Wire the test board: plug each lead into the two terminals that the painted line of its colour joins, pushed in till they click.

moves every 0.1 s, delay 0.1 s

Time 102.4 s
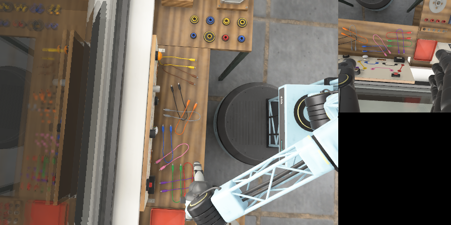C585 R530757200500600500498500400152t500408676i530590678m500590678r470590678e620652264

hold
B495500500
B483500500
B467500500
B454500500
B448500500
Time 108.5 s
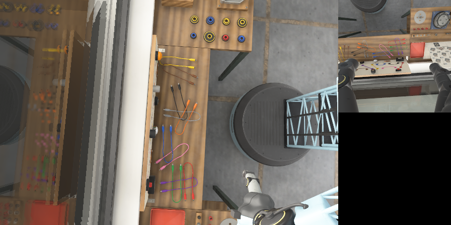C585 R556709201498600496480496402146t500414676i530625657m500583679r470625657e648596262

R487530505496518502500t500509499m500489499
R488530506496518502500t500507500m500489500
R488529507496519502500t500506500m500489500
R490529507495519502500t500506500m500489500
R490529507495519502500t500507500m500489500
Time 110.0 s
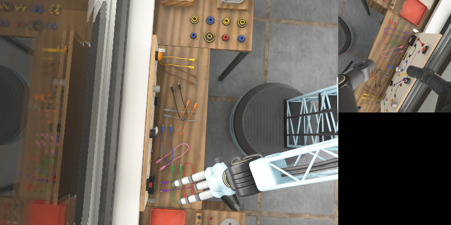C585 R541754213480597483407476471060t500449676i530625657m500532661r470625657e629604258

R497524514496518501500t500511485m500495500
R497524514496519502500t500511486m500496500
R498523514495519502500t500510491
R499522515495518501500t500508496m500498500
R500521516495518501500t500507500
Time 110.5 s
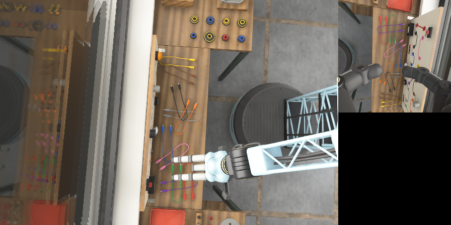C585 R539767221473595483404473506034t500466657i530625657m500524660r470625657e623608257

R500521516495517501500t500506501
R501518513496514501500t500506501
R501513511497511501500t500503499i500499501m500496498r500499501
R501511510497510501500t500501500i500501500m500499500r500501500
R501511510497510501500m500499500
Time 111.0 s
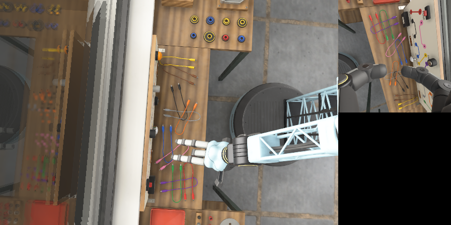C585 R539776228467593484409474534024t500474658i530624657m500521659r470624657e617612259

R501513512496512502500t500503499i500496503m500495498r500496503
R502516515495515502500t500501500i500499501m500501500r500499501
R504515514495514501500t500501500i500502498m500502501r500502498
R503511511496511501500
R503509509497510501500i500503497r500503497
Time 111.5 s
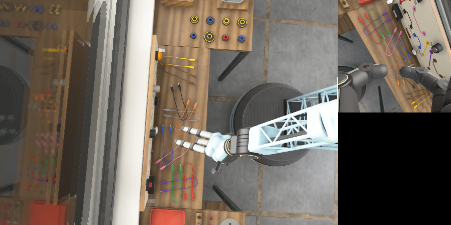C585 R540783234461591485421475556023t500475658i530623659m500521660r470623659e611615266

R503509510496510501500
R503511513495513501500i500503497r500503497
R504512516494516502500
R505513517494517502500
R505512517494516502500
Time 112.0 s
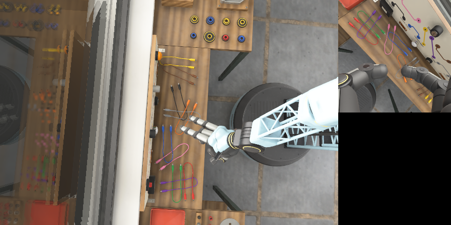C585 R541789241456589487437479575024t500475658i530622659m500522660r470622659e606619275

R505510515495514501500
R503508513496511501500
R504506510497509501500
R505507511497510502500
R505508515495513503500
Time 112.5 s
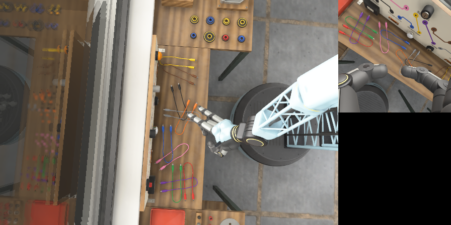C585 R544793248451587491456485588024t500475658i530622659m500522660r470622659e601624285

R507509520494516503500
R508509522494517503500
R508508521494517503500
R510508520494517503500
R510507522494517504500
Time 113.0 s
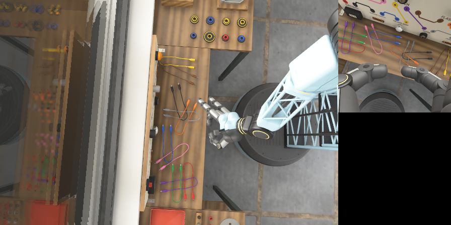C585 R547798259445584497485493599024t500475658i530622659m500522660r470622659e596631297

R509506519495515504500
R507504515496511503500
R503502507498506502500
hold
hold
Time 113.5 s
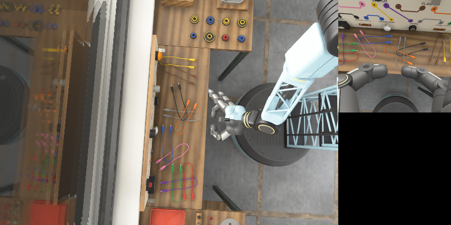C585 R550800267441581503505500600024t500475658i530622659m500522660r470622659e594637306

R494507488500500503500
R488514475500500507500
R482520464501500510500
R478521459501500511500
R479522457501500512500
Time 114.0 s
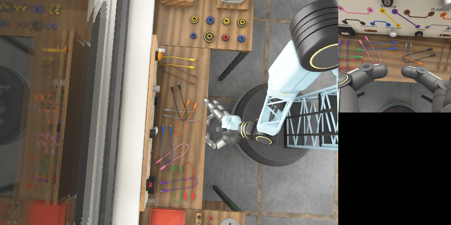C585 R544806255433574503505500600024t500475658i530622659m500522660r470622659e585647302

R479522457501500513500
R478523457501500513500
R478523456500500513500
R479523457500501513500
R479523457501500513500
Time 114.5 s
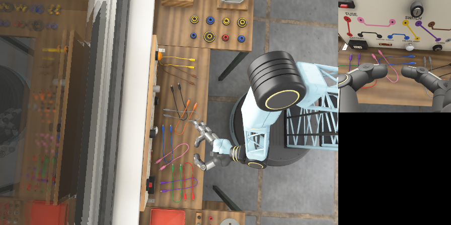C585 R533818233419558504505500600024t500475658i530622659m500522660r470622659e569673283

R478523457501500513500
R479522458501500513500
R483518465500500510500
R487513473500500508500
R492507486
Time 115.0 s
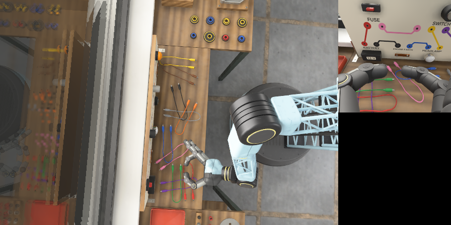C585 R522828212409541505506500600024t500475658i530622659m500522660r470622659e564698261

hold
hold
hold
hold
R494512500501498497500
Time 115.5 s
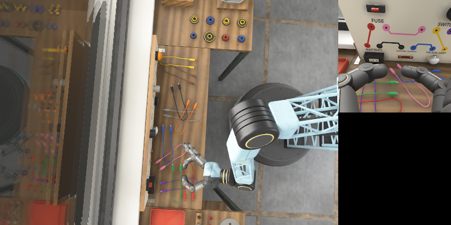C585 R521829210408538505506500600024t500475658i530622659m500522660r470622659e564702258

R487526501503496493500
R481537503504495490500
R479541504505495488500
R478543504505494487500
R479542503505494488500
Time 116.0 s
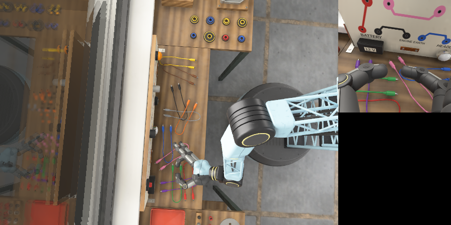C585 R513846210414551502498493600024t500475658i530622659m500522660r470622659e563706259

R482534503504495490500
R488525501503497492500
R494513501502498495500
hold
hold
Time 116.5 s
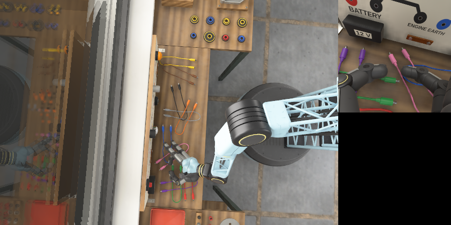C585 R506860211421562500490488599024t500475658i530622659m500522660r470622659e563713259

hold
R492504500
R484509500500501500500
R481512500
R485513500
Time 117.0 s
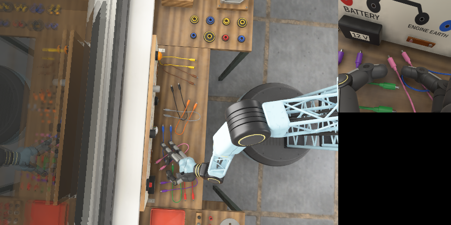C585 R502862211422562501491488599024t500475658i530622659m500522660r470622659e563714259

R491512500
R496510500
R499506500r500502498
Rr500502498
Rt500503501i500502498m500496500r500501499
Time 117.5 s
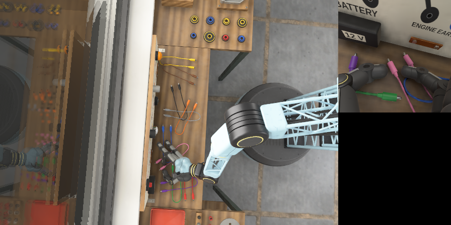C585 R498867211422562501491487599024t500475657i530622659m500522660r470624658e563719258

Rt500505501m500495500
Rm500495500
Rt500504500i500503497m500495500
Rt500503500m500495500
Rt500503500m500495500
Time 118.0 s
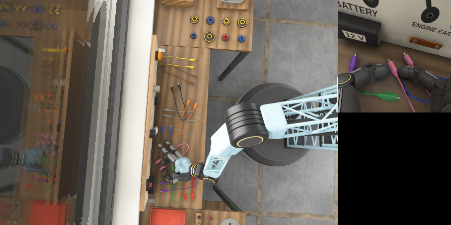C585 R498867211422562501491487599013t500480658i530621660m500516660r470624658e563719258

Rt500504500m500495500
Rt500504500m500495500
Rt500502498m500495497
Ri500502498r500499501
R500498500t500503498i500501499m500494497r500498502
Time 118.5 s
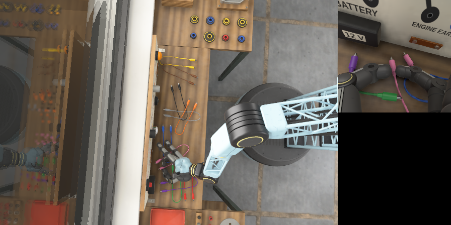C585 R498867211422562501491487599005t500483658i530621660m500511660r470624658e563719258

R501490500r500497502
R500483500t500504499i500501499r500497503
R500481500t500505498i500500499m500494497r500497502
R500485500i500499501m500493496r500494505
Rt500506497i500498501m500492496r500493505
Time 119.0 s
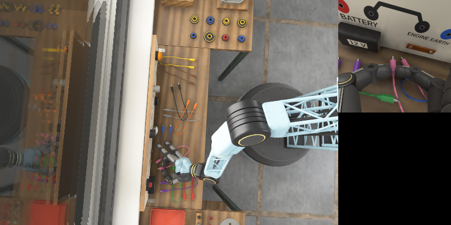C585 R498860211422562501491488599005t500483658i530617664m500510660r470619661e563714259

R500498501t500507497i500499501m500491495r500492506
Ri500498502m500490495r500494504
Rt500508496i500495504m500489494r500493505
R500500500i500496503m500488494r500493504
R500497500t500509495m500487493r500494504
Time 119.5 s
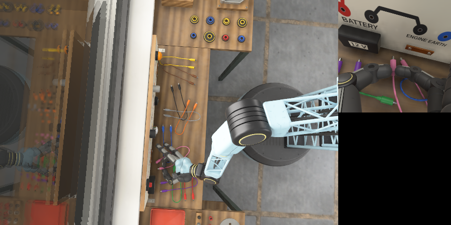C585 R498859211422562501491488599004t500483658i530613667m500511660r470609669e563712259

R500483503499501500500i500498501r500495503
R501467506498502501500t500510494i500498501m500486492r500494503
R501454508498503502500m500485491r500496502
R501447508498503502500t500511494m500484491r500496502
R500444508498503502500t500511493m500484490r500496502
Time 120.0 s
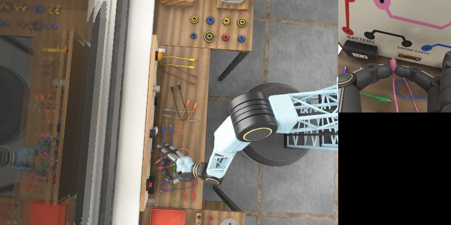C585 R498844214420561502494490599004t500483658i530605672m500510660r470601674e563702263

R501444509498504502500m500483490r500497501
R501444509498504502500t500512492i500506496m500482489r500500499
R501443508498504502500i500507495r500503498
R501443508498503503500t500513492i500508495m500481488r500505498
R501444509498503503500m500480488r500504498
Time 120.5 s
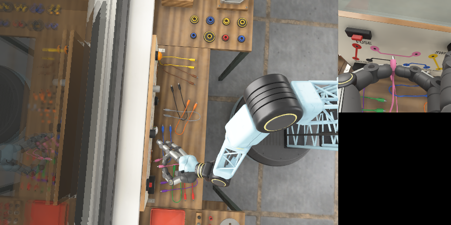C585 R499815218419558504501494600004t500483659i530606672m500510660r470600674e568676269

R500444510498504502500t500514491m500480487
R500444509498504502500m500479487
R500444508498504503500
R501446509498504503500t500515490m500478485
R501454507498503502500t500516490m500477485r500499501
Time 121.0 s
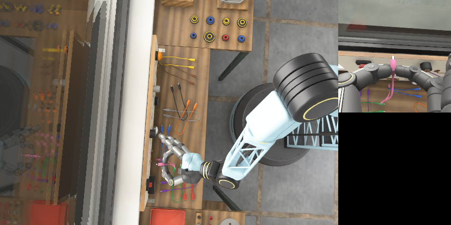C585 R500785223416554507507498600004t500483659i530610669m500510661r470603672e578652275

R500464505499502501500
R500481503t500517489i500500499m500476484r500497502
R499494501500501501500t500514491i500498501m500480487r500494503
Rt500510493i500497502m500485491r500493503
Rm500486491
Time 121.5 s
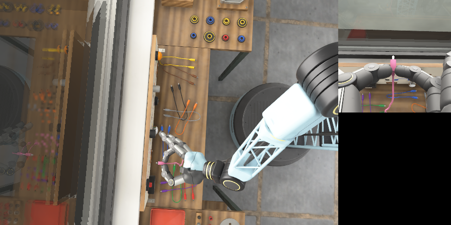C585 R500772225416553509510500599004t500483659i530606672m500510661r470599674e586640277

Ri500503498
R501499500
hold
hold
hold
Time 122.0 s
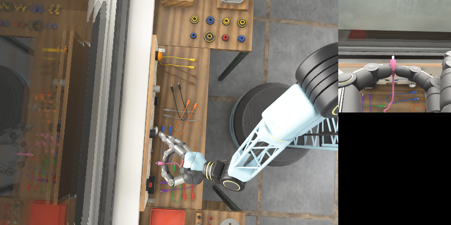C585 R500772225415553509510500599004t500483659i530605672m500510661r470595676e586640277

hold
hold
hold
hold
hold
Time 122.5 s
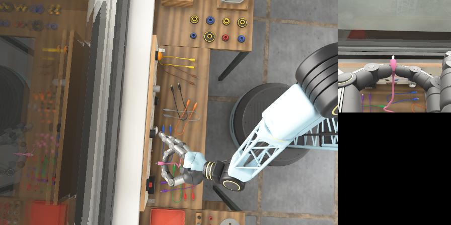C585 R500772225415553509510500599004t500483659i530605672m500510661r470595676e586640277

hold
hold
hold
hold
hold
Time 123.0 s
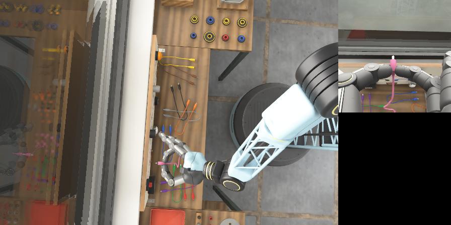C585 R500772225415553509510500599004t500483659i530605672m500510661r470595676e586640277

hold
hold
hold
hold
hold
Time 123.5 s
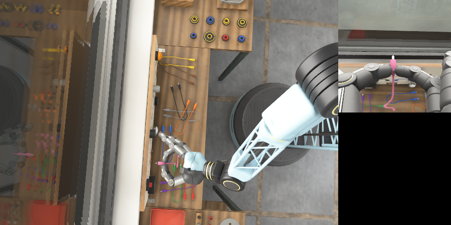C585 R500772225415553509510500599004t500483659i530605672m500510661r470595676e586640277

hold
hold
hold
hold
hold
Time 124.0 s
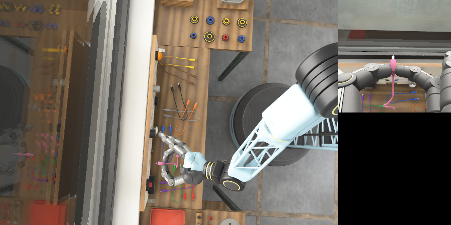C585 R500772225415553509510500599004t500483659i530605672m500510661r470595676e586640277

hold
hold
hold
hold
hold
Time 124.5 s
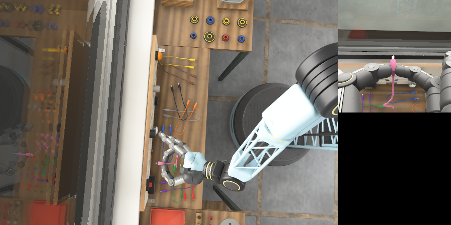C585 R500772225415553509510500599004t500483659i530605672m500510661r470595676e586640277

hold
hold
hold
hold
hold
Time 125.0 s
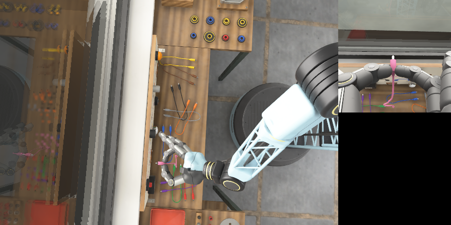C585 R500772225415553509510500599004t500483659i530605672m500510661r470595676e586640277

hold
hold
R504500505500500502500
R509501510500500505500
R513502515501500508500
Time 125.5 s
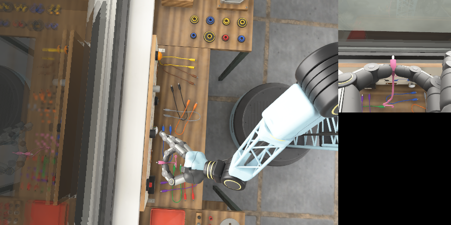C585 R501772226414551509511500599004t500483659i530605672m500510661r470595676e586640277

R514502517501500509500t500511492m500485491
R514501517501500510500
R515501517501500510500m500485492r500499501
R517502519501500511500t500512492m500483490
R518502521502501512500t500514490m500480487
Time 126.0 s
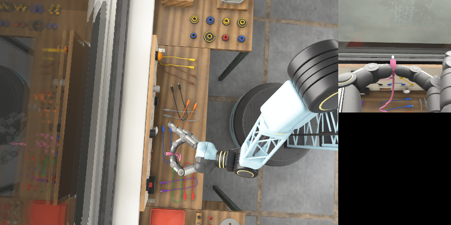C585 R508773235407536509510500599004t500483658i530605672m500511661r470595676e583644279

R517502520502501512500t500515489m500477484
R516502518501500511500t500517488m500475482
R515501517501500510500t500519487m500472480
R515503515501501509500t500520486m500471478
R514509500
